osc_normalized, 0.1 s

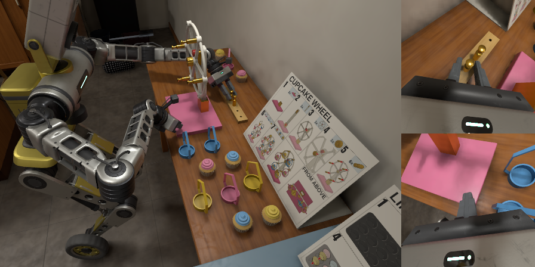R 425 -11 52, 47 46 -75, 69 -72 -1, 0. L 656 190 43, 52 -54 -67, -72 -69 0, 28. Base. Camera 486 -797 768, 2 72 -70, 100 -3 0

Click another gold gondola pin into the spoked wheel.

[0.000, 0.000, 0.000, 0.000, 0.000, 0.000, 1.00, 0.000, 0.000, 0.000, 0.000, 0.000, 0.000, 0.99, 0.000, 0.000, 0.000]
